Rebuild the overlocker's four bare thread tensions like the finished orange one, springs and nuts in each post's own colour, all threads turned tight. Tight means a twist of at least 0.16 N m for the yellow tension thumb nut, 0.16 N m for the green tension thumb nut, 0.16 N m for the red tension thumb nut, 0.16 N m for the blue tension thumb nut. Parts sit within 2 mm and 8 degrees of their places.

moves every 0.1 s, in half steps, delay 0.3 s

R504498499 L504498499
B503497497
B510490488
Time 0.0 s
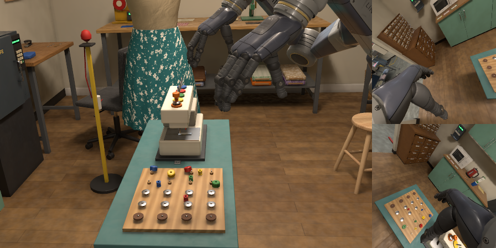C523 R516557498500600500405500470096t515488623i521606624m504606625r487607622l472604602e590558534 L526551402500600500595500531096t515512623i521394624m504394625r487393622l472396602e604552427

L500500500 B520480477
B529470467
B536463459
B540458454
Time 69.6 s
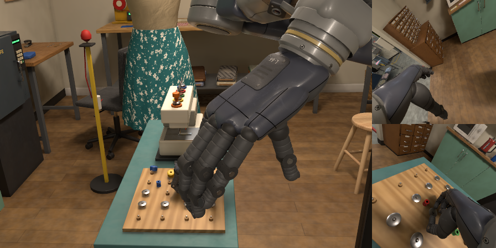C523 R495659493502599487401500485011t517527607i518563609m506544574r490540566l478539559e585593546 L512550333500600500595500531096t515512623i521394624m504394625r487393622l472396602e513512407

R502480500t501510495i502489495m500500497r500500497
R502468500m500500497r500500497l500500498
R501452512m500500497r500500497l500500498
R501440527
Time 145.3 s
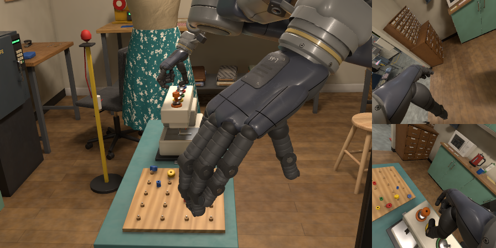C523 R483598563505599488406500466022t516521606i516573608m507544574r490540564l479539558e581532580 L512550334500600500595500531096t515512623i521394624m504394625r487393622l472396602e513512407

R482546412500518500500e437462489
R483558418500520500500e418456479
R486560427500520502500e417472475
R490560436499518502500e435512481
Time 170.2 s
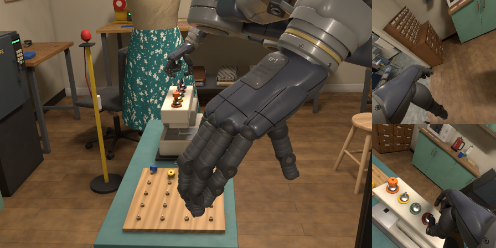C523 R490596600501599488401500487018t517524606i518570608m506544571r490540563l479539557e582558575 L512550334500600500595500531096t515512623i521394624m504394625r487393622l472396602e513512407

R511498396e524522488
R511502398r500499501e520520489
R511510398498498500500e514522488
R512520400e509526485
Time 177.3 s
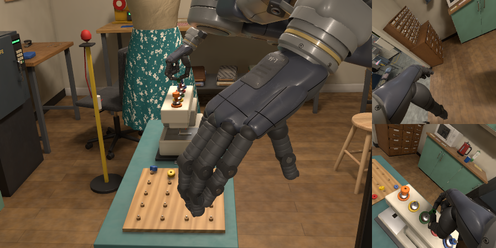C523 R488599592503599487402500479003t517533606i519558609m506545563r490542556l478542551e582554576 L512550334500600500595500531096t515512623i521394624m504394625r487393622l472396602e513512407

hold
R504498499
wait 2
R501500498
R501504498
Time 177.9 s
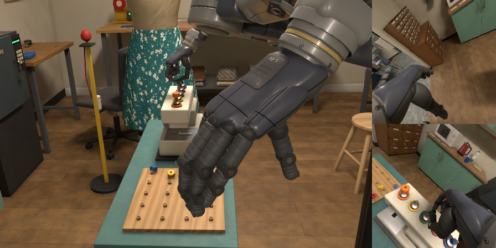C523 R488599592503599487402500479003t517533606i519558609m506545563r490542556l478542551e582555576 L512550334500600500595500531096t515512623i521394624m504394625r487393622l472396602e513512407

R501508498e498498500
R503510497
R504510499
R501510498
R501508498t502506497r499501500
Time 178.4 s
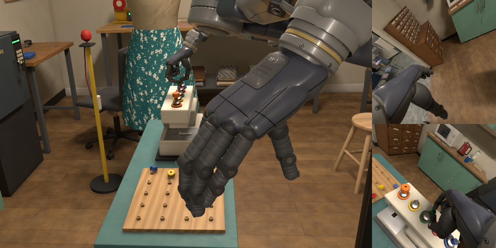C523 R488601592503599487402500479003t517533606i519558609m506545563r490542556l478542551e582555576 L512550334500600500595500531096t515512623i521394624m504394625r487393622l472396602e513512407

R501508498
R504510499
R504510499
R502508500
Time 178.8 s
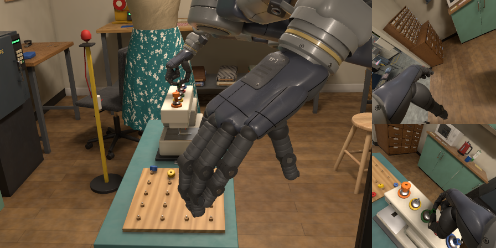C523 R488604592503599487402500479003t518533606i519558609m506545563r490543556l478542551e582556576 L512550334500600500595500531096t515512623i521394624m504394625r487393622l472396602e513512407

R501508498
R503510497
R503508497
hold
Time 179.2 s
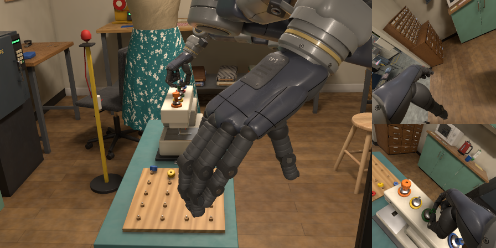C523 R488606592503599487402500479003t518533606i519558609m506545563r489543556l478542551e582557575 L512550334500600500595500531096t515512623i521394624m504394625r487393622l472396602e513512407

hold
hold
hold
hold
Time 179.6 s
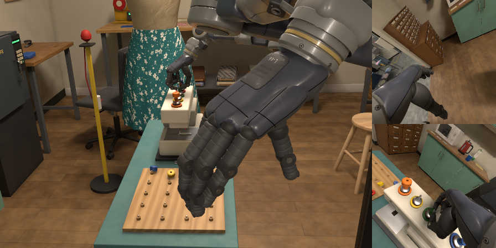C523 R488607592503599487402500479003t518533606i519558609m506545563r489543556l478542551e582558575 L512550334500600500595500531096t515512623i521394624m504394625r487393622l472396602e513512407

R503496497
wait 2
R503496497t501505498i501493496
Rt500502499i500497498
R503494497t500499500i500501500
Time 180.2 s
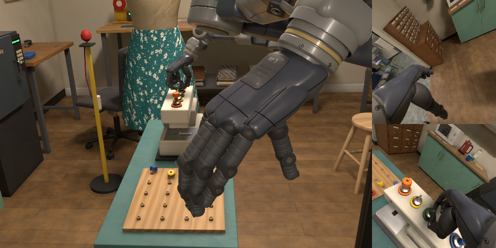C523 R488607592503599487402500479003t518533606i519558609m506545563r489543556l478542551e582558575 L512550334500600500595500531096t515512623i521394624m504394625r487393622l472396602e513512407

Rt500498501i500502500
R501490498t500496500i500503500
R501486498t500495500i500504500
R501474498t499492500i498510499m500499505r500500503l500500502
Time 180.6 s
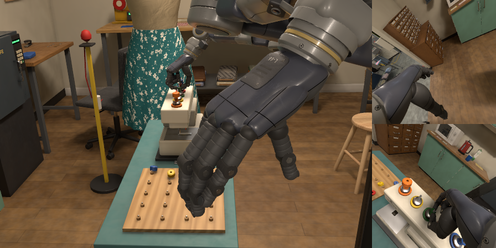C523 R488607592503599487402500479005t518533607i519559609m506545563r489543556l478542551e582558575 L512550334500600500595500531096t515512623i521394624m504394625r487393622l472396602e513512407

R503462495m500498507r500500504l501498505
R508452482500502500500t499497499m500498508r501496505l500499503e513474509
R513450460500506500500m500500506r500498505l501498505
R520464431500516500500m500501504r500500503
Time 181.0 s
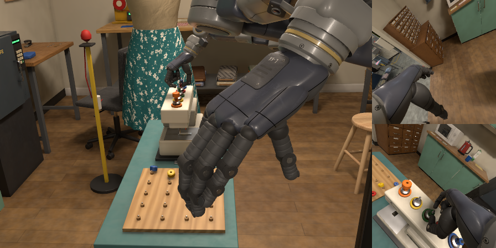C523 R488603592503599487402500479015t518525607i518567608m506544565r490543558l478542552e583556576 L512550334500600500595500531096t515512623i521394624m504394625r487393622l472396602e513512407

R526482407500526500500r500501503
R529494396500532500500r500500502l500500502e556502492
R527498396500534500500t500500501m500500501e548496494
R527508402498536500500r500499501e535500493
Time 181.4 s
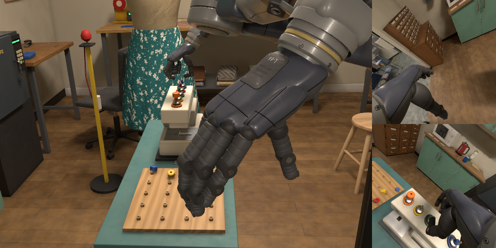C523 R492594578501599488400500491018t517524606i517570608m506544573r490541564l479539558e593554576 L512550334500600500595500531096t515512623i521394624m504394625r487393622l472396602e513512407

R525520411498538499500
R523532420498538499500r500500501
R521542427500538500500
R519550435500538500500
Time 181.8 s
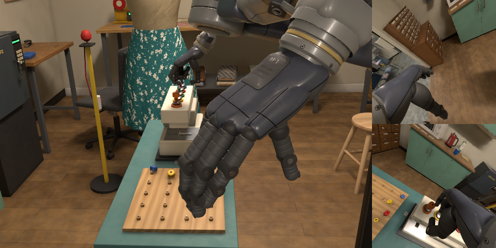C523 R497596560498599488401500514018t517524607i517570608m506544574r490540566l478539559e601555574 L512550334500600500595500531096t515512623i521394624m504394625r487393622l472396602e513512407

R516556442500538500500
R514562449500538500500
R513566453500536500500
R512570456500536500500e473552468
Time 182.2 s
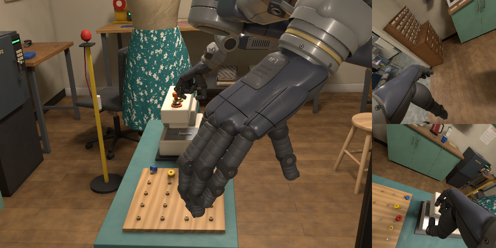C523 R500606545495599488409500541018t517524607i517570608m506544574r490540566l478539560e599567569 L512550334500600500595500531096t515512623i521394624m504394625r487393622l472396602e513512407

R512576458502538500500e466536478
R513584460502538500500e458530482
R513590460500536500500e463542468
R513594462500534500500e473554451
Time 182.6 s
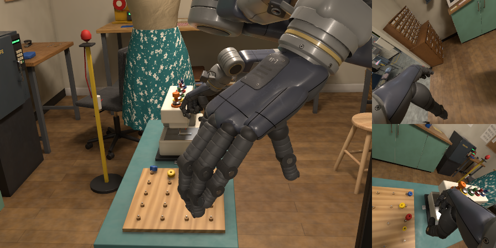C523 R503623533491599490426500568018t517524607i517570608m506544574r490540566l478539560e594579562 L512550334500600500595500531096t515512623i521394624m504394625r487393622l472396602e513512407

R511594462500532500500e481554443
R509584471500522500500
R508568482500512500500
R504548493500506500500
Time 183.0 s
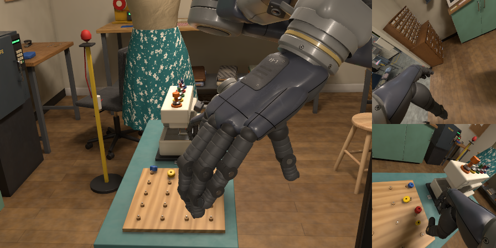C523 R505641526489599492444500583018t517524607i517570608m506544574r490540566l478539560e588589553 L512551334500600500595500531096t515512623i521394624m504394625r487393622l472396602e513512407

R501532498
R502514501
R502504501
hold
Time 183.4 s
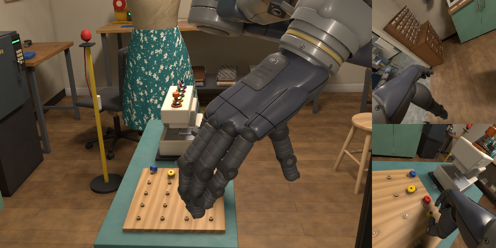C523 R506656522489599493451500587018t517524607i517570608m506544574r490540566l478539560e587593548 L512551333500600500595500531096t515512623i521394624m504394625r487393622l472396602e513512407

hold
R502498500
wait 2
R500500502
hold
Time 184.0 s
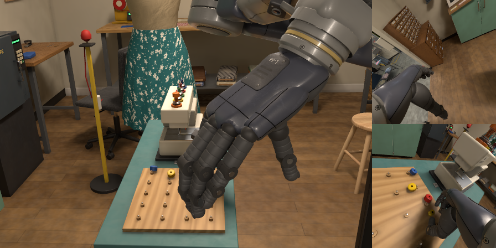C523 R506656522489599493451500587018t517524607i517570608m506544574r490540566l478539560e588593548 L512551333500600500595500531096t515512623i521394624m504394625r487393622l472396602e513512407

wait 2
R502508500t500505500i500495500
R500518500
R500514500i501495500
Ri501495500
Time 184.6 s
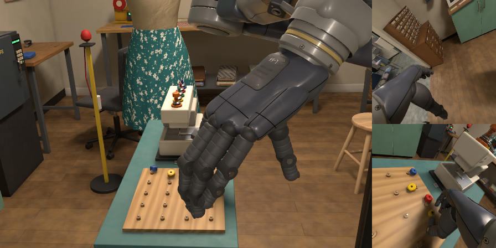C523 R505657523489599493451500587017t517525607i517569608m506544574r490540566l478539560e587593548 L512551333500600500595500531096t515512623i521394624m504394625r487393622l472396602e513512407

Rt501501500i501495500
Rt500502500i500495500
Rt500503500i500495500
Rt500504500i500495500
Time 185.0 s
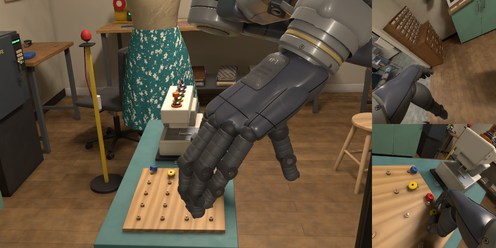C523 R505659523489599493451500587010t517529607i518563608m506544574r490540566l478539560e587593547 L512551333500600500595500531096t515512623i521394624m504394625r487393622l472396602e513512407

Rt500504500i501495500
Rt500501499i500498499
R502494500t501503497i501496497m500500498r500500498l501500498
R502488500t501506496i501493495m500500497r500500497
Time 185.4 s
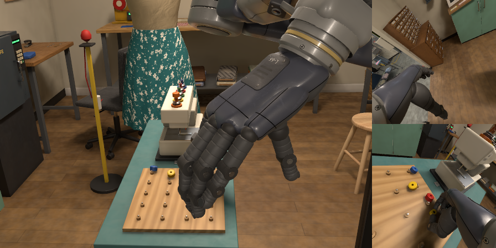C523 R505659523489599493451500587004t517532607i518558609m506544574r490540566l478539560e587593547 L512551333500600500595500531096t515512623i521394624m504394625r487393622l472396602e513512407

R502478501m500500497r500500497l501500497
R502466501t501507497i502491496m500500497r500500497
R501448504500494500500m500500497r500500497l501500498
R499430511500488500500m500500497r500500497l501500498
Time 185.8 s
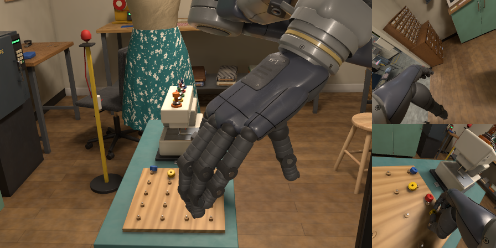C523 R505657523489599493451500587003t518533606i518558608m506544572r490540564l479539558e587593548 L512551333500600500595500531096t515512623i521394624m504394625r487393622l472396602e513512407

R495416520500480500500m500500497r500500497l500500498
R491408529500470500500
R491410531500464500500m500500497r500501497l500500498
R493418531500464500500
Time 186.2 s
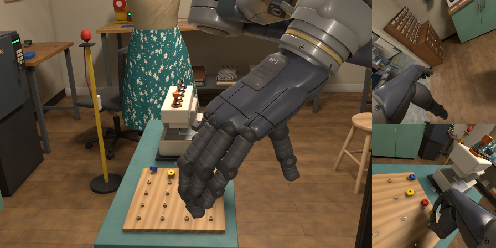C523 R505645524489599493446501584002t518533606i519557608m507544568r490540561l479539555e589588554 L512551333500600500595500531096t515512623i521394624m504394625r487393622l472396602e513512407

R493424529500464502500i501491495m500500497l500501498e511432553
R492428527500464502500e511426551
R492430527500464500500m500501498r500501499l500501499
R491434529498462500500
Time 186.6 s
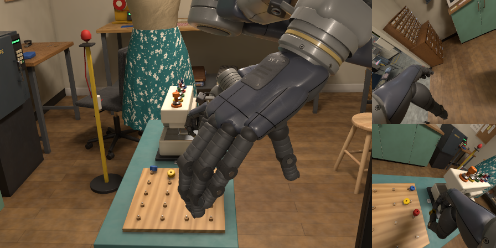C523 R503626531492599490426500567002t518533607i519557609m507544565r490541558l479540553e592575566 L512550334500600500595500531096t515512623i521394624m504394625r487393622l472396602e513512407

R490438533498462500500
R489440538500464500500r499501499l500501499
R487444540500464500500
R487450545498464500500
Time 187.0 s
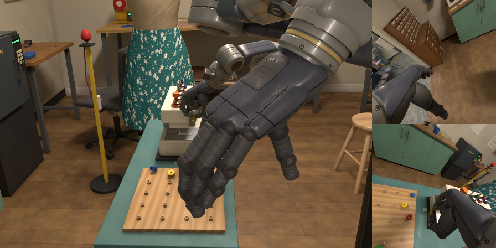C523 R501611537494599488410500544003t518533607i519557609m507545562r490542557l478541552e595558574 L512550334500600500595500531096t515512623i521394624m504394625r487393622l472396602e513512407

R483456554498464500500
R481462563500464500500
R476474570500462500500
R474486577499462502500
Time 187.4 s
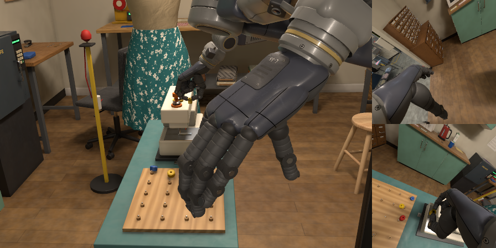C523 R497600547498599487402500518003t518533607i519557609m507545562r490542556l478542551e598541578 L512550334500600500595500531096t515512623i521394624m504394625r487393622l472396602e513512407

R473494587499464502500
R471502590500468500500e449524503
R477510574500476500500e451514502
R486514551500486502500
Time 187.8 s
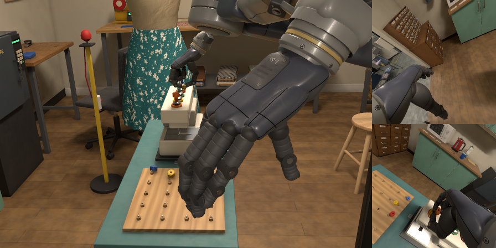C523 R492595563501599487400500491003t518533607i519557609m507545562r490542556l478542551e594543579 L512550334500600500595500531096t515512623i521394624m504394625r487393622l472396602e513512407

R494516526502494501500
R500516506
R503510497
hold
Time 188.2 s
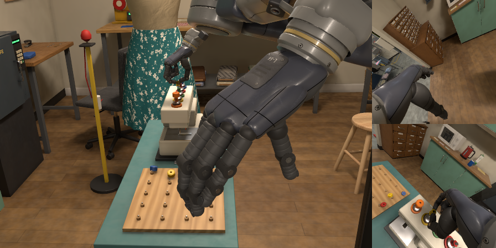C523 R487598579503599487403499476003t518533607i519557609m507545562r490542556l478542551e586546579 L512550334500600500595500531096t515512623i521394624m504394625r487393622l472396602e513512407

hold
R502498500
hold
R502498500
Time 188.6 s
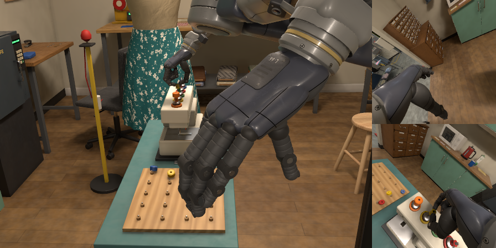C523 R487599579503599488403500476003t518533607i519557609m507545562r490542556l478542551e586547578 L512550334500600500595500531096t515512623i521394624m504394625r487393622l472396602e513512407

R502500500
R502504500
R502508500
R501508498
R501510498
R501510498
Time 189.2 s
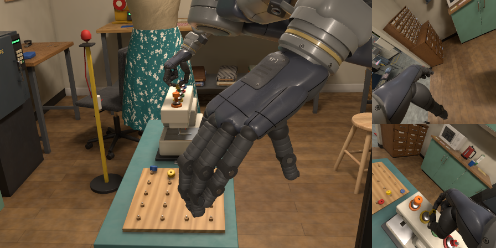C523 R487600579503599488403500476003t518533607i519557609m507545562r490542556l478542551e586547578 L512550334500600500595500531096t515512623i521394624m504394625r487393622l472396602e513512407

R501510498
R501508498
R502508500
R502510500
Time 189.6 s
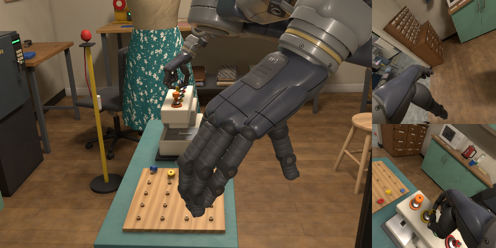C523 R487603579503599488403500476003t518533607i519557609m507545562r490542556l478542551e586549578 L512550334500600500595500531096t515512623i521394624m504394625r487393622l472396602e513512407

R501510498
R501510498
R502510500
R502508500
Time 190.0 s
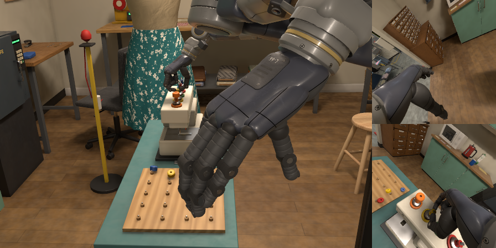C523 R487605579503599488403500476003t518533607i519557608m507545562r490542556l478542551e585550578 L512550334500600500595500531096t515512623i521394624m504394625r487393622l472396602e513512407

hold
hold
hold
R502496500t500504499i500495497
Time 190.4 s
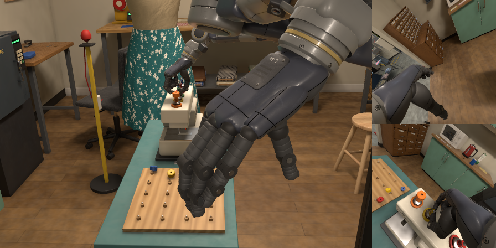C523 R487607579503599488403500476003t518533607i519557608m507545562r490542556l478542551e585552577 L512550334500600500595500531096t515512623i521394624m504394625r487393622l472396602e513512407

Rt500501500i500499500
R502494500t500499500i500501500
Rt500497501i500503500
R501494498t500496500i500504499e497490503
R503490497t499493499i499509499m500499502r500499502l500499501
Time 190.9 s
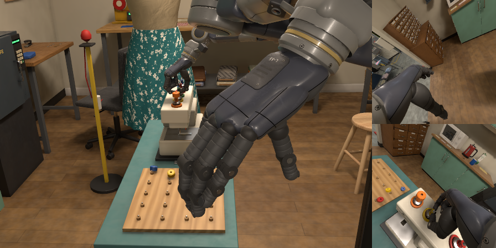C523 R487607579503599488403500476004t518533607i519558609m507545562r490542556l478542551e585551577 L512550334500600500595500531096t515512623i521394624m504394625r487393622l472396602e513512407

R503480497t499493499i499510500m500499506r500499504l500499504
R503470497t499496499i499507500l500499503
R501456498m500500506r500499506l501499505
R500448494m500500506
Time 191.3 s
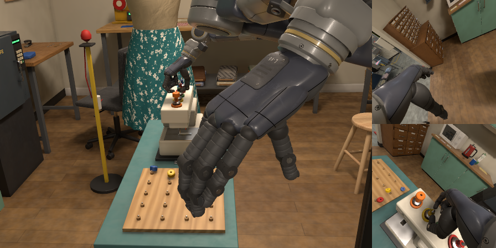C523 R487606579503599488403500476013t518526607i518565608m507544564r490542557l478541551e586549578 L512550334500600500595500531096t515512623i521394624m504394625r487393622l472396602e513512407

R491456471r500499505l500500503e491470506
R481470449m500500503r500500502l500500502
R479484448r500500502
R484494463
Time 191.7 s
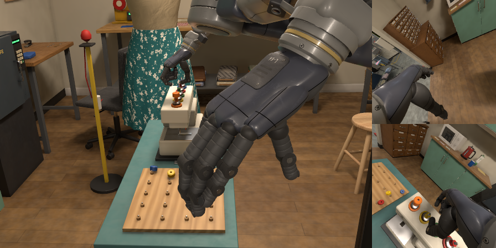C523 R486596578503599488403500476018t517524606i517570608m507544572r490540563l478540557e585544579 L512550334500600500595500531096t515512623i521394624m504394625r487393622l472396602e513512407

R495498481l501500501
hold
Rl501499501
hold
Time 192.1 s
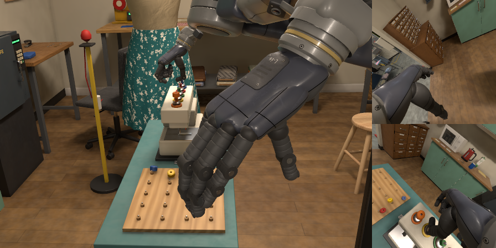C523 R482594569503599488403500476018t517524606i517570608m507544574r490540566l478540559e583543579 L512550334500600500595500531096t515512623i521394624m504394625r487393622l472396602e513512407

hold
hold
hold
R501498498
